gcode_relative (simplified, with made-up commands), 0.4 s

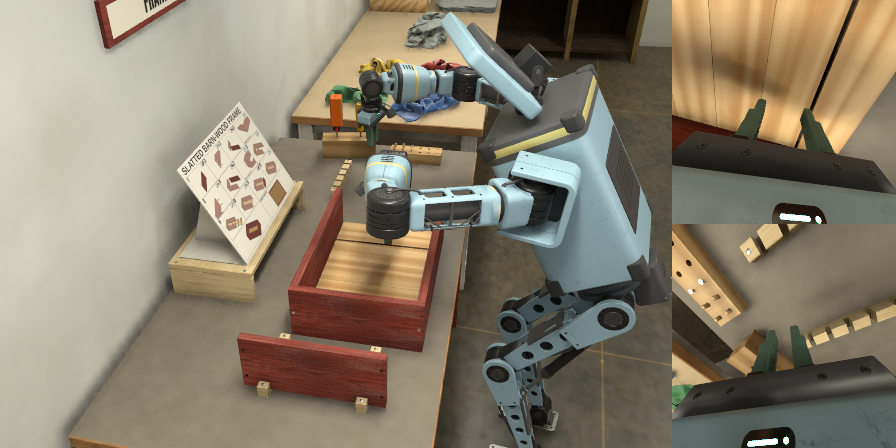R 656 -291 121, 2 -10 -99, 14 99 -10, 19. L 429 178 89, -1 12 -99, 17 -98 -12, 50. Base. Camera -59 1610 1117, 35 -76 -55, -92 -39 -3

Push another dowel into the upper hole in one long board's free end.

T1 G91 G1 X-16.0 Y-15.8 Z-7.6 A-3.5 B-3.9 C-14.5 S19.4
T2 G91 G1 X-37.1 Y83.0 Z22.3 A-2.2 B-0.4 C0.0 S49.7
